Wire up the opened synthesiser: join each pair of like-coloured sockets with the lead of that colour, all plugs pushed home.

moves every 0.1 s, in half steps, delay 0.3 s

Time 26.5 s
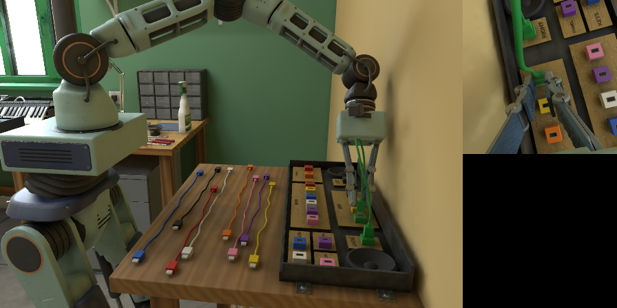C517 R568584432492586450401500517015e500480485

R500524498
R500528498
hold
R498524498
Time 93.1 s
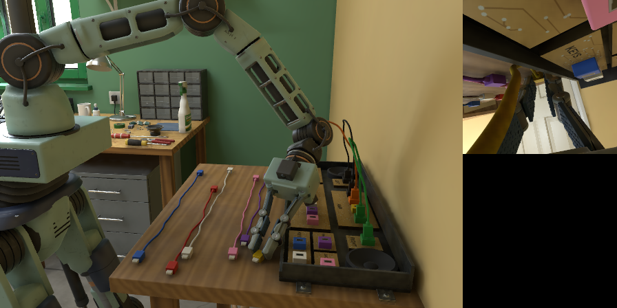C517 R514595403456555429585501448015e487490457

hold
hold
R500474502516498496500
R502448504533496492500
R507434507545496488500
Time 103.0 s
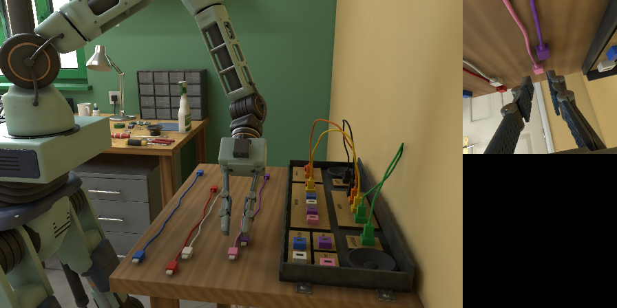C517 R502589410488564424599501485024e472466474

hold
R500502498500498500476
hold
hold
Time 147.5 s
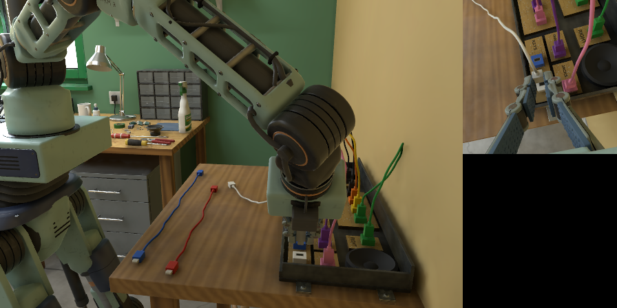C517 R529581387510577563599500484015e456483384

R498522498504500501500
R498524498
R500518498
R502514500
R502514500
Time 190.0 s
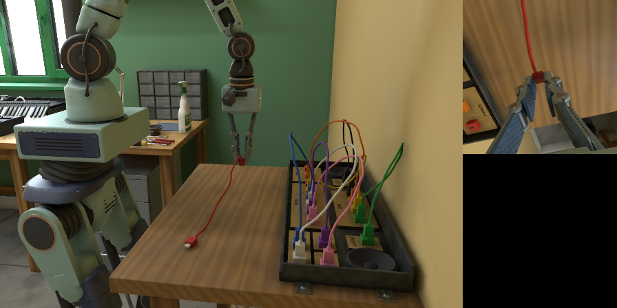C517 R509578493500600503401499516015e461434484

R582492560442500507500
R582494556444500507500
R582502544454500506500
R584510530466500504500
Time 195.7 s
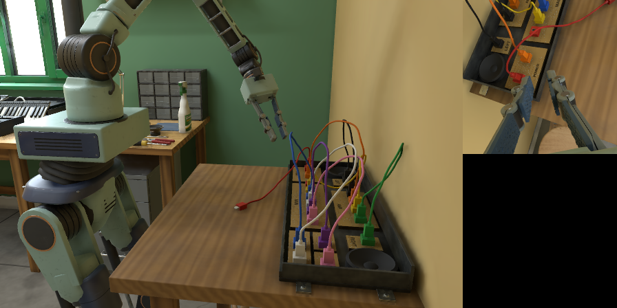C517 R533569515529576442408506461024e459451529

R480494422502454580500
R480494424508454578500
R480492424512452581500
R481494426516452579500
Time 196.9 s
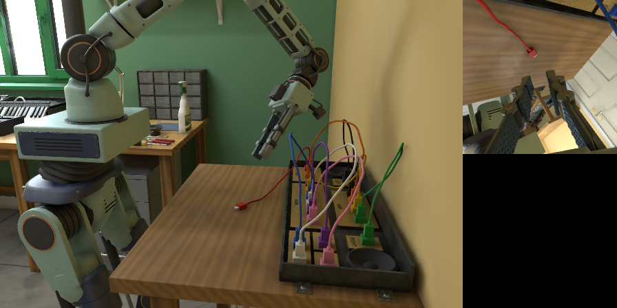C517 R519570467448569449548474416024e492462487

R496532497507494507500
hold
R500500500
hold
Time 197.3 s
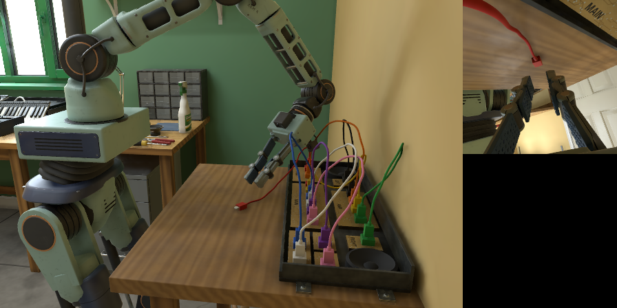C517 R515585462441563450564499423024e500475481

R498502498
R489514491495498505500
R478528485489496509500
R476534483491496509500
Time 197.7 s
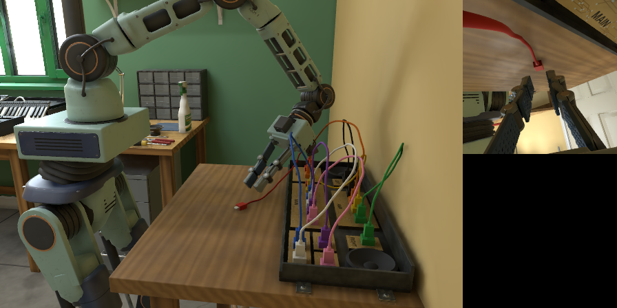C517 R515586462441563450565501424024e500476481

R480528482495498507500
R482522484
R484520488
R491510493
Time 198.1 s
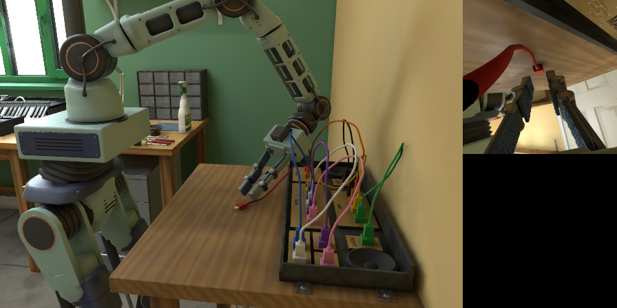C517 R511591459439558446566500425024e502481483

R498504496500500500476
R500500500
hold
hold
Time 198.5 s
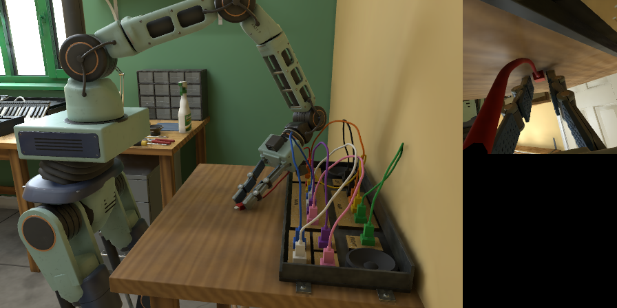C517 R508595456438556445566500425024e503483482

hold
hold
hold
hold
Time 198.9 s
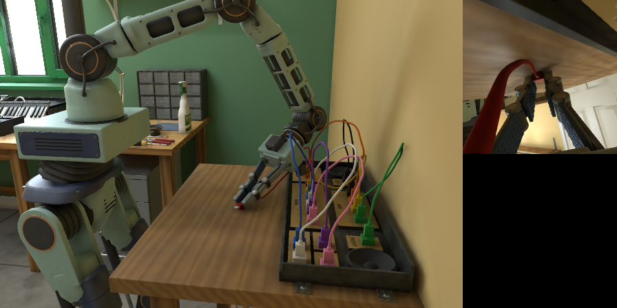C517 R508595456438556445566500425015e503483482

R502476500515498494500
R502450500531496490500
R501436504544492484500
R501442510550490482500
R504456518552488479500
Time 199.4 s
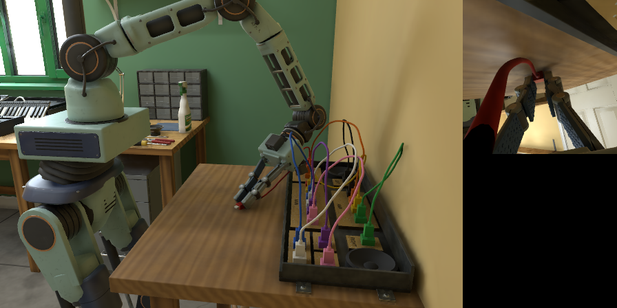C517 R508593456439559447567503426015e502479481

R505476524552488479500
R506490530552486479500
R506496531552486477500
R506500531549486474500
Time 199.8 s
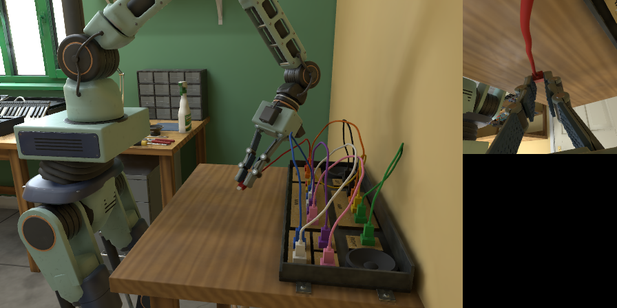C517 R509581458452582469574518435015e487456467

R506500533549484472500
R506500533549482470500
R506500533549484470500e444502410
R506498531546484468500
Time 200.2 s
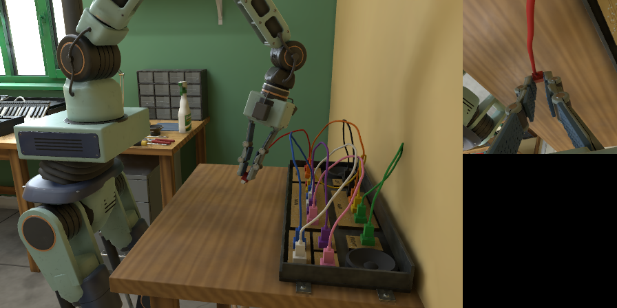C517 R510580465470595498584525452015e474447455

R508498531546484466500
R520498530546484464500
R539498525540486467500
R564500510527492476500
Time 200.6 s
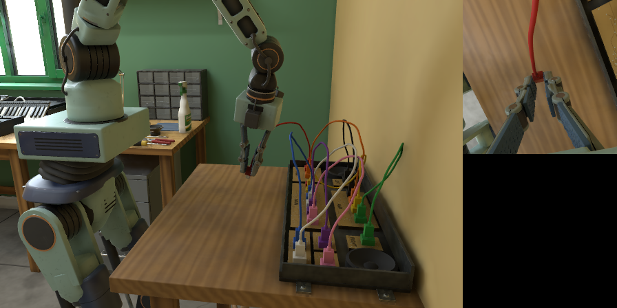C517 R511580473491595529594518471015e462446438

R582502498515498488500
R589502489505500495500
R589502487
R585502487
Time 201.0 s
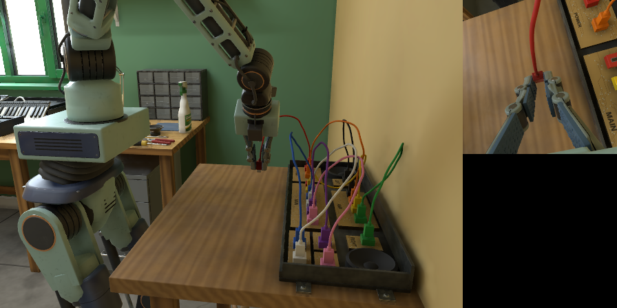C517 R520579477508584554599502483015e456459417

R581502488
R567504488
R549506492
R526502497
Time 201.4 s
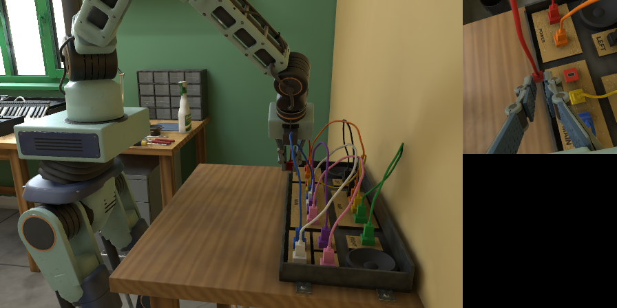C517 R538580475509582556599501484015e465468417

R508500499
hold
hold
hold
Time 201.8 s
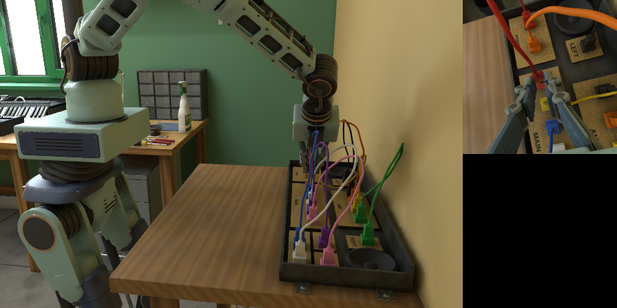C517 R550581473509583556599501484015e472473419

R498510500
R496520501502498498500
R498522500
R498518498
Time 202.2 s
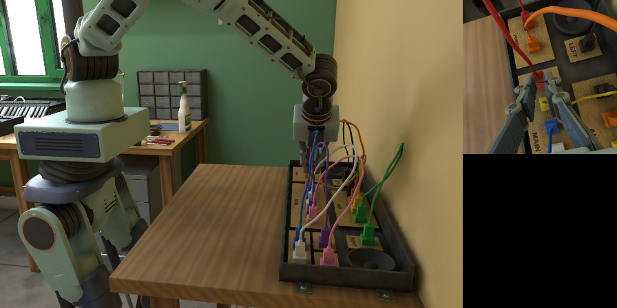C517 R550581473509583555599500483015e472473419

R500514500
R500512500
R500512500
R500514498
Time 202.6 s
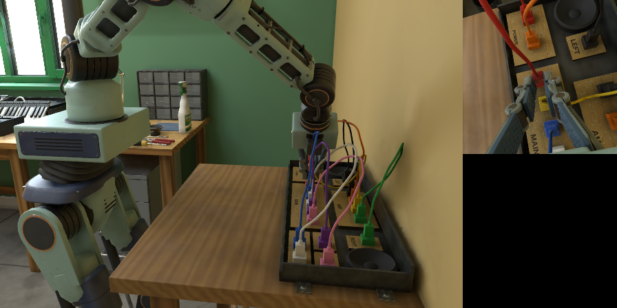C517 R549585473510582556599499484015e473476417

R500518498
R500524500
R500528500
R500530500
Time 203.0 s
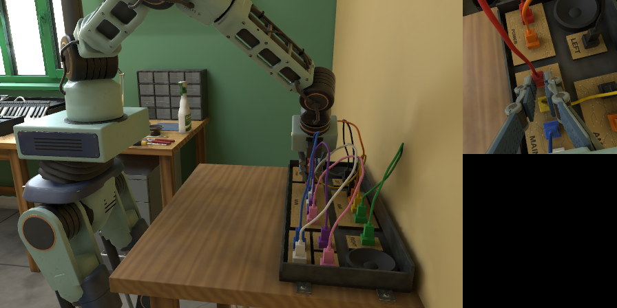C517 R549586473510582557599499484015e473477417

R500534500
R498534500
hold
hold
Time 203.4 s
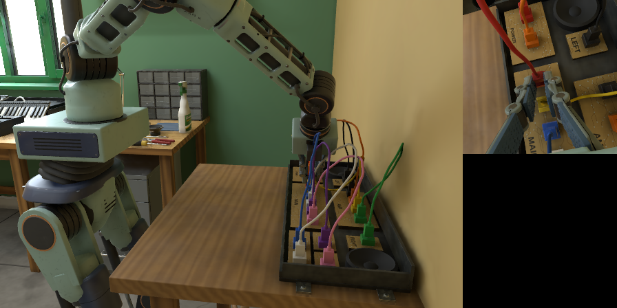C517 R549588473510581557599499484015e473479416

R498532500
R498528500
R498520500
R498512500
R498504500
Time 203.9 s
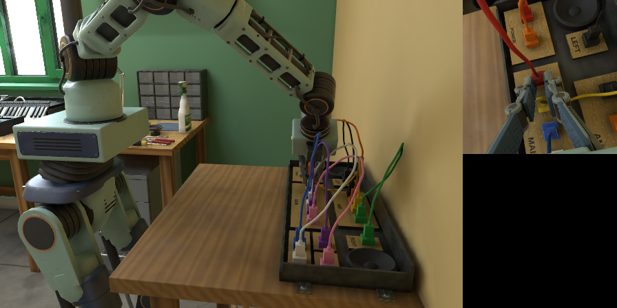C517 R549588473510581558599499484015e474479416

R498500500496502502510
R498498500498500502509
R498498498500500500500
hold
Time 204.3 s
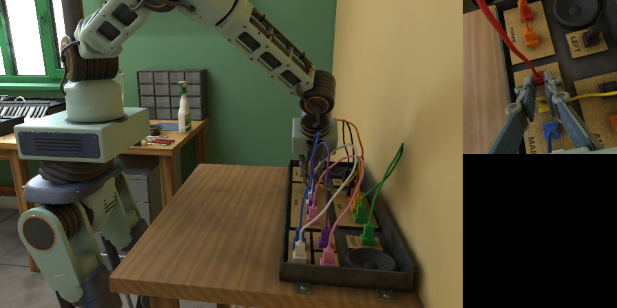C517 R549588473510582556599499484015e473478417

R500492498500502498500
R497478494497502494500
R495466491497504490500
R495462491498506488500
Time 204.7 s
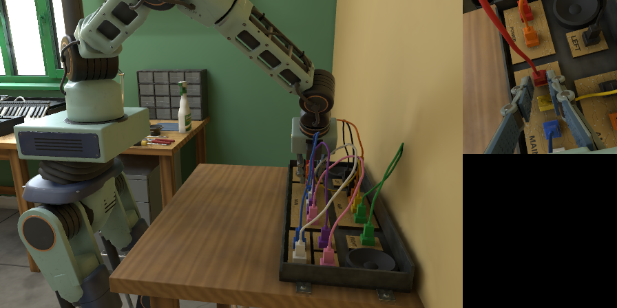C517 R549588473510582556599499484024e473477417

R493462491496510482500
R485464490493518475500
R471466494490524471500
R455472498493528473500
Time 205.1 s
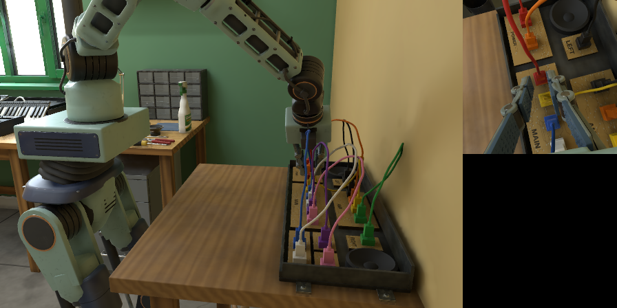C517 R548580471519582554598491480024e468471416

R440478502496530480500
R426484505497530492500
R417488500501528510500
R413490485507528527500
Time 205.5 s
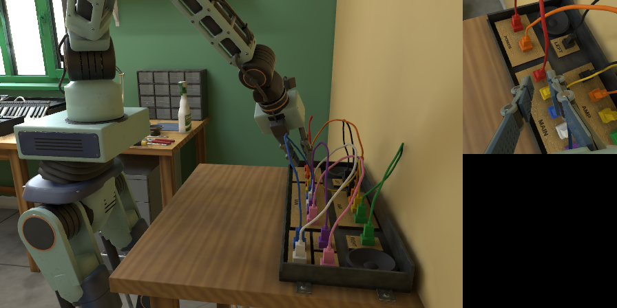C517 R541573470544579543588470463024e453458416

R419494462509526539500
R425496445510528547500
R435496432509534543540
R442498421504542530540
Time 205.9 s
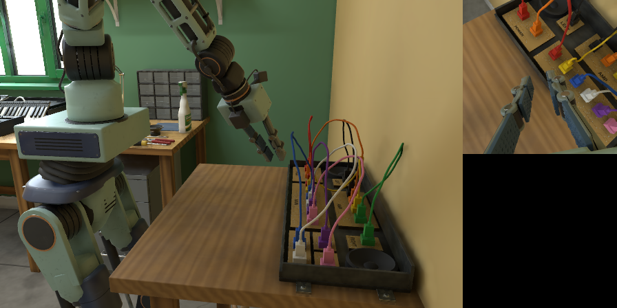C517 R523570468544583534580480444024e440446423

R444500410498550516540
R449500412497554506540
R454500419498550500540
R463500434498540498540
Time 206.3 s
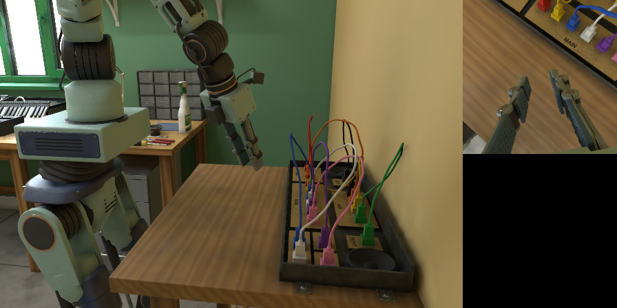C517 R509570452531591528564502423039e434437432

R476500457498526498540
R492500483498512500540
R499500496498504500536
hold
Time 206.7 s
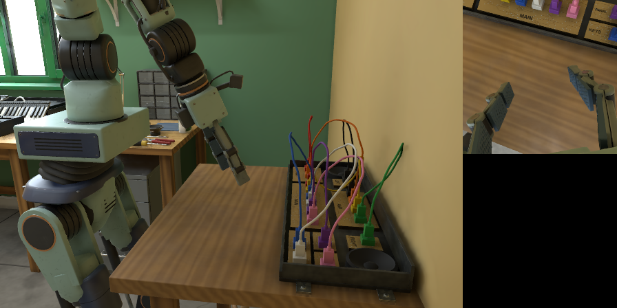C517 R500569436538591515534501406095e424433437

hold
hold
hold
hold
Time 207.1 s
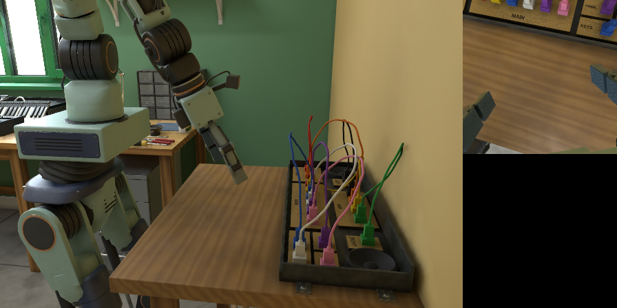C517 R499569435539591512531500405138e423433438

hold
hold
hold
hold
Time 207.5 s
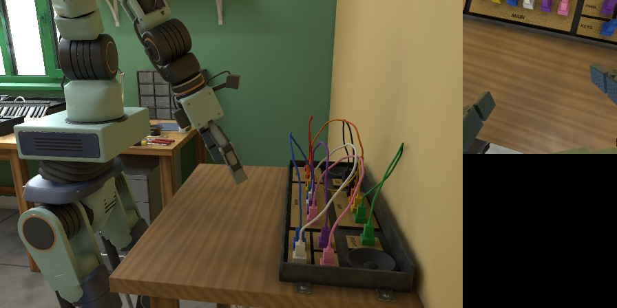C517 R499569435539591512531500405138e423433438

hold
hold
hold
hold
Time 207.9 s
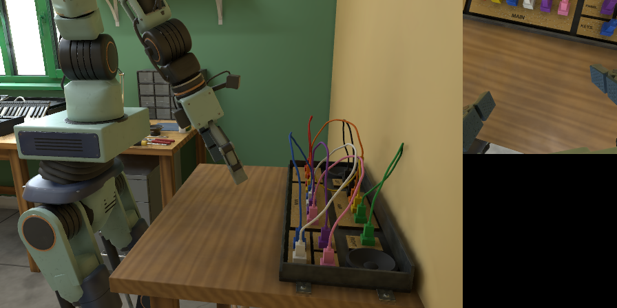C517 R499569435539591512531500405138e423433438

done
